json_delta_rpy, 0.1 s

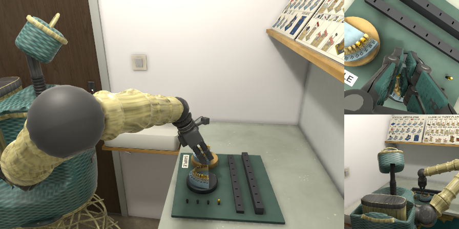R 658 -86 115, 45 8 -89, 17 -98 0, 8. Base. Camera 555 -885 646, -2 91 -40, 100 1 -4

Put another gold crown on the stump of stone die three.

{"arm": {"position": {"x": -0.4, "y": 1.0, "z": -0.4}, "grip": 0.00}}
